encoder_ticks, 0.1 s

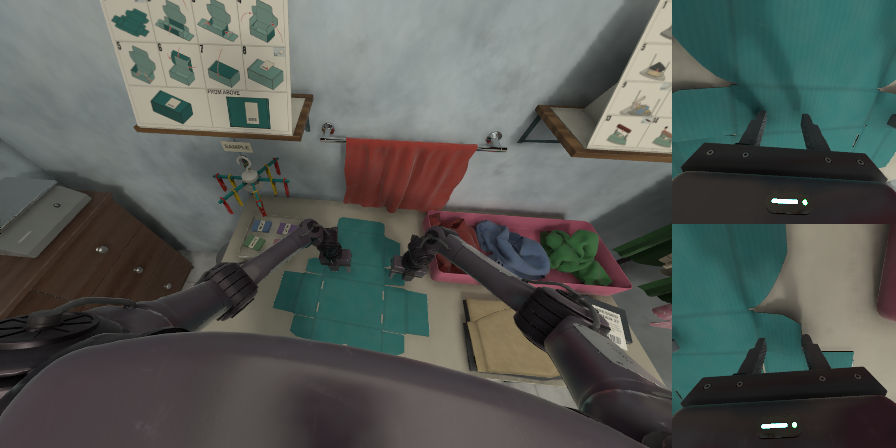R joints 43 26 -71 56 -58 -25 104, 482 -168 38, 0 9 -100, 0 -100 -9, 51. L joints 30 8 -40 45 -52 -42 79, 482 53 22, -1 -24 -97, 0 -97 24, 50. Torso joints 888. Base. Head 10 55. Camera 126 11 848, 56 10 -82, 17 -99 0
2535,2340,1236,2684,1388,1760,3234,51,2386,2140,1592,2565,1460,1571,2942,50,888,0,0,2048,2161,2674

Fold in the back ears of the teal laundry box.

2536,2356,1264,2744,1353,1763,3267,50,2385,2140,1593,2559,1462,1578,2938,50,888,0,0,2048,2160,2674
